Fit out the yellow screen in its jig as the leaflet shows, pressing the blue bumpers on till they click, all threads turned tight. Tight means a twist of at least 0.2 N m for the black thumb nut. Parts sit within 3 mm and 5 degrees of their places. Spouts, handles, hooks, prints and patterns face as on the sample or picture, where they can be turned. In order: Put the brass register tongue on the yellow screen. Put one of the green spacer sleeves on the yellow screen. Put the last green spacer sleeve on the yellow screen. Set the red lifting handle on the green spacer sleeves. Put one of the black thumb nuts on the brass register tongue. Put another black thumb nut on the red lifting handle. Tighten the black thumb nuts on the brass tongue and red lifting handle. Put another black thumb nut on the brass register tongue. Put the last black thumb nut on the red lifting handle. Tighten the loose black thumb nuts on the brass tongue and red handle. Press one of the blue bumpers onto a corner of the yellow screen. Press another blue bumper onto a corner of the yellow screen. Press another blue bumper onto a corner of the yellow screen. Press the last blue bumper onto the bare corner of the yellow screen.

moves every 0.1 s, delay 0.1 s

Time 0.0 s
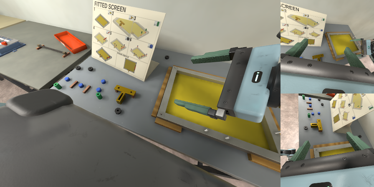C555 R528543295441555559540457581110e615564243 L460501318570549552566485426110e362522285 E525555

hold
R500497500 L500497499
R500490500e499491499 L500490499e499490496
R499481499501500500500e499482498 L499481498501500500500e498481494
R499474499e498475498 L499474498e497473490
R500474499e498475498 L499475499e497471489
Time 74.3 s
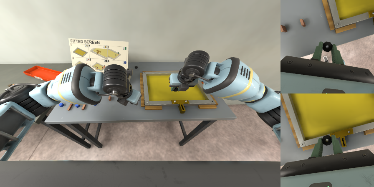C548 R553591346504592538600499491026e615561286 L491594327518593533588500453026e406560301 E500548

R519497504502507500500
hold
hold
hold
L500500500
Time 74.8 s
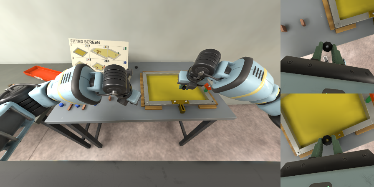C548 R560590348507591540598500482026e618561285 L491594327518593533588500453026e406560301 E500548

B500499499
B504496490
B511489475
B519480458
R504502503500500501500 B525473444
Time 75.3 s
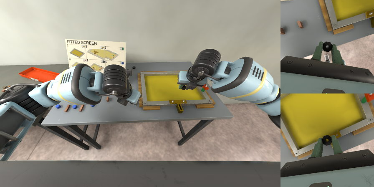C548 R560590348508591540598499482026e621561284 L491594327518592534588500453026e410560305 E500548

B528469436
B527469436
B525472441
B521477451
B515484466
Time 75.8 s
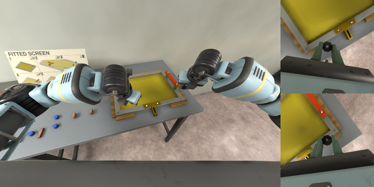C548 R560590348507591540598500482026e620561283 L491595327517593533588500453026e408560303 E500548

B506493484
hold
hold
hold
hold
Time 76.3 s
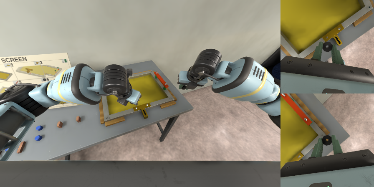C548 R560590348507591540598500482026e618561285 L491594327518592534588500453026e406560302 E500548

hold
hold
L499500499500501500500
L500500500
hold
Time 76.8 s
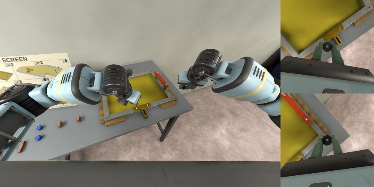C548 R560590348507591540598500482026e618561284 L491595327518593533588500453026e406560301 E500548

R500500501 L500501500
R495502508499497500500 L501512501
R488504518499493500500 L502527502
R482507527498490500500 L503535503
R479508532498488500500 L502533503
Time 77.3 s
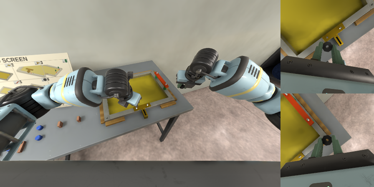C548 R557591353504592539599500489026e613561289 L492602328518593533588500453026e406565300 E500548

R479510532499488500500 L501522501
R480511530499488501500
R484513524499490501500
R488515518500493500500
R493512510500496500500
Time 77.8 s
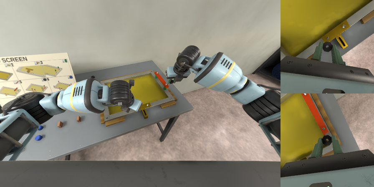C548 R547597368496593536600501509026e602562295 L492610328518593533588500453026e406568299 E500548

hold
R500500500
hold
hold
hold
R499503508 L504504507
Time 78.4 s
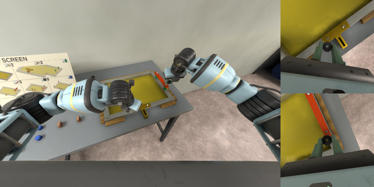C548 R545599370495593536599501512026e601563296 L492610328518593533588500453026e406568299 E500548

R498507515 L507508513
R498509515 L507510513
R499509511 L505509509
R500505505501500500500 L503506504
L501502501
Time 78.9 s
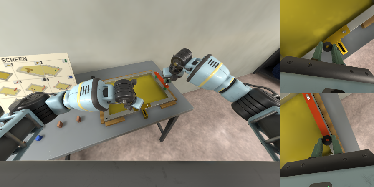C548 R545603376495593536599501512026e597563298 L495614333518593533588500453026e410570299 E500548

hold
hold
hold
R499501500 L500501501
R499503501500499500500 L500502501500499499500
R499505501 L500504500
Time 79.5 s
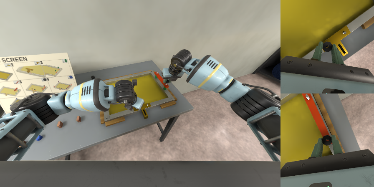C548 R544604376495593536599501512026e597564298 L495614334518593533588500453026e410570299 E500548

R500505500 L500505500
R500505499 L500506500
R500506499 L500506500
R500506500 L500506500
R500506500 L500506500
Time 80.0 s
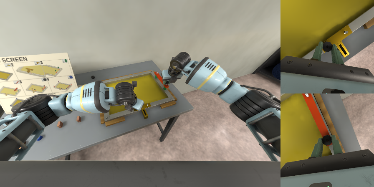C548 R544607376495593536599501512026e597565297 L495617334518592534588500453026e409571299 E500548

R500506500 L500507500500500500500
R500500500 L500500500
hold
hold
hold
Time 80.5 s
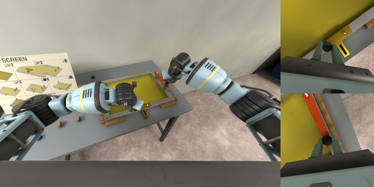C548 R544607376495593536599501512026e597565297 L495617333518592534588500453026e409572299 E500548

hold
hold
R500500500500500500512 L500500500500500500512
hold
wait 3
R500501500495500500500 L500501500495500503500
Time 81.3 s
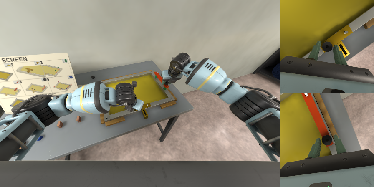C548 R544607376495593536599501512038e597565297 L495617333518592534588500453038e409572299 E500548

R500501500488500499500 L500501500489500506500
R500500500485500498500 L500500501486500507500
R500500500484500498500 L499501500485500508500
R500500499483500498500 L500501499485500508500
R500500499483499498500 L500500499485499508500
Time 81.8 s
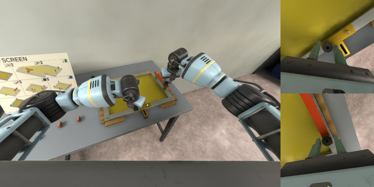C548 R544607376497599514599502512038e584560303 L495618333507599513588500453038e419568303 E500548

R500500499489484497500 L500500500489484505500
R501500499496464498500 L500500500495464501500
R501500499499451499500 L500501499499451500500
R501500500500448500500 L500499500500448500500
R500500501500447500500 L501500500500447500500
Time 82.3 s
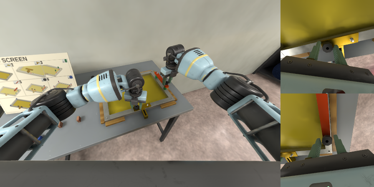C548 R544607376499600500578501562038e577556306 L495617333501600500600499506038e424570303 E500548

R500500501500447500500 L500500500500447500500
R500500500500447500500 L500501500500447500500
R500500500500447500500 L500500500500448500500
R500500500500447500500 L500500500500463500500
R500500500500448500500 L500500500500484500500
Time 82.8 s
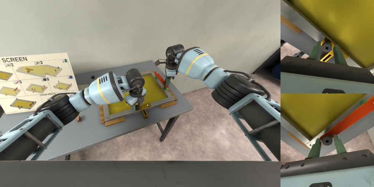C548 R544607376499600500491500600038e578554306 L495618333501600500553500585038e425575301 E500548

R501500500500448500500
R500500500500448500500
R500500500500463500500
R500500500500484500500
hold
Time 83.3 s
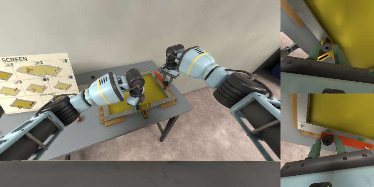C548 R544607376499600501421499562038e579553306 L495618333501600500546500589038e425576301 E500548

R500500500499500500500
hold
R500500500500500500500
hold
R500500500500500500485 L500500500500500500485
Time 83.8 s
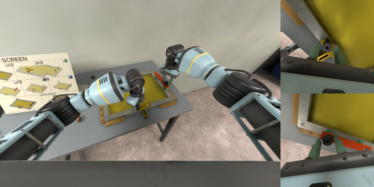C548 R544607376499600500421499561038e578553306 L495618333501600500547500589038e425576301 E500548

hold
hold
R500500500500500500494 L500500501500500500494
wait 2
R500500500500501500500 L500500501501501500500
R500500500500516500500 L500500501501516500500
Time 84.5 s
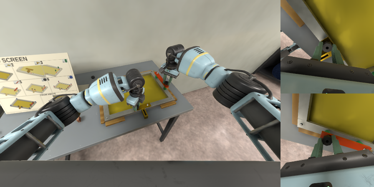C548 R544607376499600500421499561027e578553306 L495618333501600500547500588026e425576301 E500548

R500500500500537500500 L500500501500537500500
R500500500500549500500 L500500501500549500500
R500500500500552500500 L500500501501552500500
R500500500500553500500 L500500501501553500500
R500500500500553500500 L500500501501553500500
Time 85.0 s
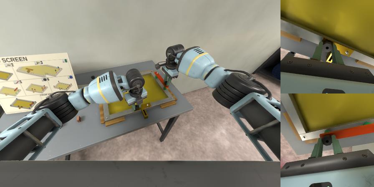C548 R544607376499600500483500599027e578554306 L495618333501600500594499534026e424571303 E500548

R500500500500553500500e499505499 L500500501501553500500
R500500500500553500500 L500500501501553500500
R500500500500554500500 L500500501501553500500
R500500500500553500500 L500500501501552500500
R500500500500543500500 L500500501501543500500
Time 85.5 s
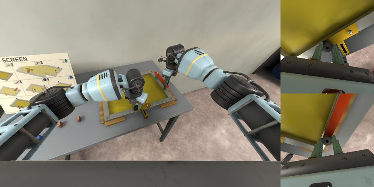C548 R544607376499600500573501568027e577556306 L495618333501600500580500440026e423566304 E500548

R500500500500528500500 L500500501501529500500
R500500500500520500500 L500500501501520500500
R500500500500518500500 L500500501501517500500
R500500500500518500500 L500500501500517500500
R500500500500517500500 L500500501500518500500
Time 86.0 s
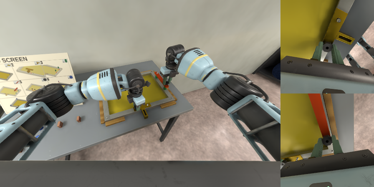C548 R544607376499600500597501525027e577557306 L495618333500600500543500410026e423564305 E500548

R500500500500527500500 L500500501501528500500
R500500500500542500500 L500500501501541500500
R500500500500550500500 L500500501500550500500
R500500500500552500500 L500500501500552500500
R500500500500553500500 L500500501501553500500
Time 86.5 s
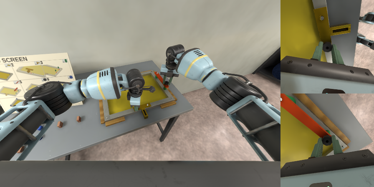C548 R544607376498600500591502458027e577558305 L495618333500600500475500403026e422561306 E500548

R500500500500553500500 L500500501501553500500
R500500500500553500500 L500500501500552500500
R500500500500553500500e497506499 L500500501500552500500
R500500499500553500500 L500500501500553500500
R500500499500553500500 L499500501500553500500
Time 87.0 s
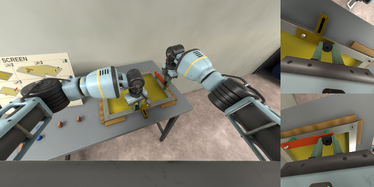C548 R544607376498600501514501401027e576560305 L495618333500600500406500467026e422558306 E500548

R500500499500553500500 L499500501500552500500
R500500499500553500500 L499500501500553500500
R500500499500537500500 L499500501500553500500
R500500499500516500500 L499500501500552500500
L499500501500537500500
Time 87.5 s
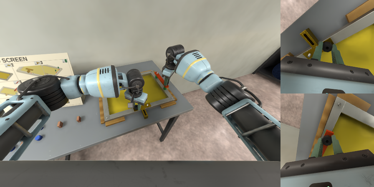C548 R544607376499600501438500422027e575561305 L495618333501600500420500560026e422555307 E500548

L499500501500516500500
hold
hold
R500500500500500500500 L500500500500500500500
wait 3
R500500500500500500512 L500500500500500500512
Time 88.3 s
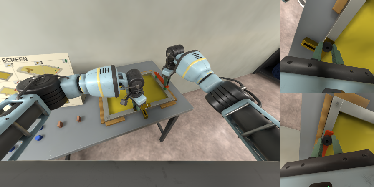C548 R544607376499600501436500423027e575561305 L495618333501600500437500578026e422555307 E500548

hold
hold
hold
R500500500500495500500 L500500500500496500500
R500500500500477500500e503493501 L500500500500477500500
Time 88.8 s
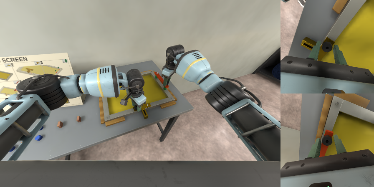C548 R544607376499600501436500423039e575561305 L495618333501600500436500577038e422555307 E500548

R500499499500457500500 L499500500500457500500
R501499500500447500500 L500499500500447500500
R501501500500445500500 L500500500500445500500
R500499500500444500500 L500500501500444500500
R500499500500444500500 L500500500500444500500
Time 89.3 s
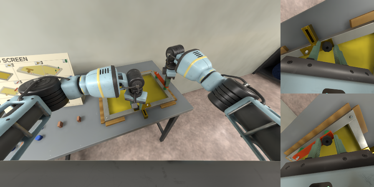C548 R545608376499600500515501401039e577558305 L495618333500600500400500504038e422558306 E500548

R500500500500444500500 L500500500500444500500
R500501500500444500500 L500500500500444500500
R500500500500444500500 L500500500500444500500
R500499501500443500500 L500500500500443500500
R500499500500443500500 L500500500500443499500
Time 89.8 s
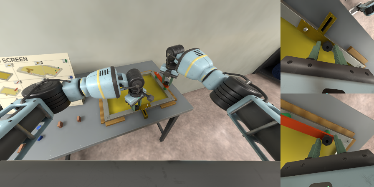C548 R544608376499600500593501464039e577556306 L495618333500600500446500416038e422561306 E500548

R500500500500444500500 L500500500501444500500
R500501500500444500500 L500500500500444500500
R500500500500444500500 L501500500500444500500
R500500500500443500500 L500501500500443500500
R500499500500444500500 L500500500500444500500
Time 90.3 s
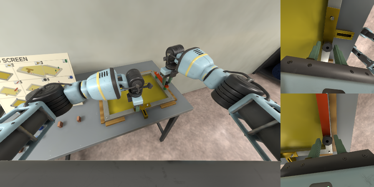C548 R544608376499600500578501562039e578555306 L495618333500600500546500411038e423565305 E500548

R500500500500444500500 L500500499500444500500
R501500500500444500500 L500500500500444500500
R500500500500444500500 L500500500500444500500
R500500500500443500500 L500500500500443500500
R500500500500444500500 L501500500500444500500
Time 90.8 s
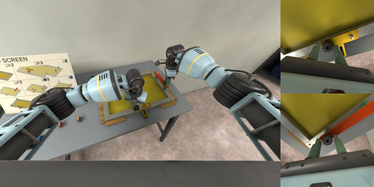C548 R544607376499600501485499599039e579553306 L495618333500600500600500496038e423570303 E500548

R500500500500444500500 L500501500500444500500
R500499501500444500500 L500500500500444500500
R500500501500443500500 L500500500500444500500
R500500500500444500500 L500500500500444500500
R500500499500446499500 L500500500500446500500
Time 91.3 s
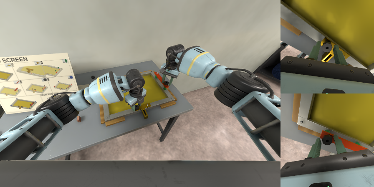C548 R544607376498600501407498536039e579552306 L495618333501600500554500584038e425576301 E500548

R500500500500465499500 L500500500500465500500
R500500500499486500500 L500500500500486500500
hold
R500500500500500500500
hold
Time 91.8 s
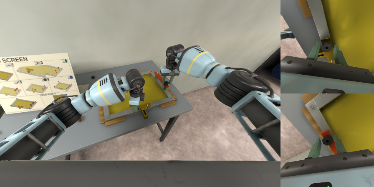C548 R544607376499600500400499495039e578552306 L495618333501600500514500599038e426578300 E500548

R500500500500500500484 L500500500500500500484
hold
hold
hold
R500500500500503500500 L500500501500503500500
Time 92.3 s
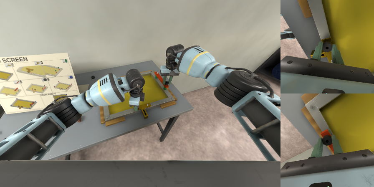C548 R544607376499600500400499495027e578552306 L495618333500600500514500599027e426578300 E500548

R500500500500521500494 L500500501501521500494
R500500500500543500500 L500500501501542500500
R500500500500554500500 L500500500500554500500
R500500500500555500500 L500500500500556500500
R500500500500556500500 L500500500501556500500
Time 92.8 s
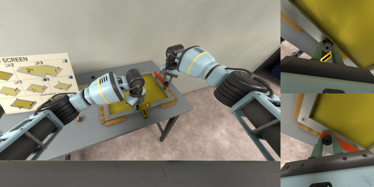C548 R544607376499600500422499563027e578552306 L495618333500600500577500564027e424573302 E500548

R500500500500557500500e500506500 L500500500501556500500
R500500500500556500500 L500500500500556500500
R500500500500556500500 L500500500500556500500
R500500500500556500500 L500500500500556500500
R500500500500557500500 L499500500501557500500
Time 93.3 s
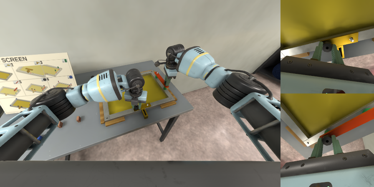C548 R544607376499600500515500599027e578554306 L495617333501600500594499466027e423567304 E500548

R500500500500557500500 L499500500501556500500
R500500500500554500500 L499500500500554501500
R500500500500542500500 L499500500500542501500
R500500500500528500500 L499500500500528500500
R500500500500521500500 L499500500500521500500
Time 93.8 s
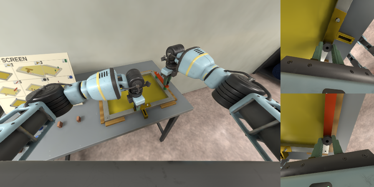C548 R544607376499600500584501554027e578555306 L495618333501600500537500407027e422564305 E500548

R500500500500519500500 L499500500501519501500
R500500500500519500500 L499500500501518500500
R500500500500518500500 L499500500500518500500
R500500500500518500500 L499500500500518501500
R500500500500518500500 L499500500501518500500
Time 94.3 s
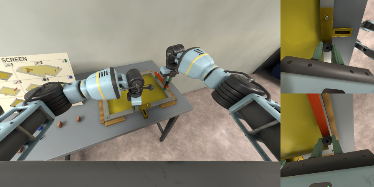C548 R544607376499600500598501522027e578555306 L495618333501600500503500400027e422562305 E500548

R500500500500518500500 L499500500501518500500
R500500500500519500500 L499500501500519501500
R500500500500519500500 L499500501500519501500
R500500500500520500500 L499499501501520500500
R500500500500532500500 L499499501501532500500
